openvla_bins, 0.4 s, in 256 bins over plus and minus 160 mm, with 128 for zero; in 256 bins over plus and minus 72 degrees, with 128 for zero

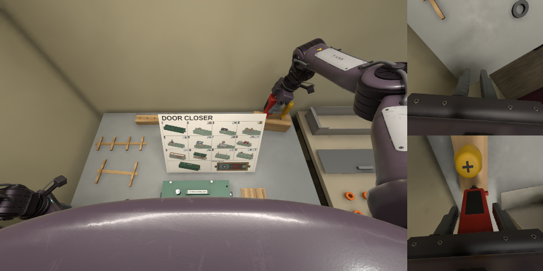R 320 -145 774, -21 46 86, -12 86 -49, 62. L -487 272 588, 0 49 87, 78 55 -31, 18. Base. Head 0 60. Camera 769, 0 -50 -87

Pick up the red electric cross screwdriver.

128 128 128 128 128 128 57 128 128 128 128 128 128 41 128 128 128 128 128
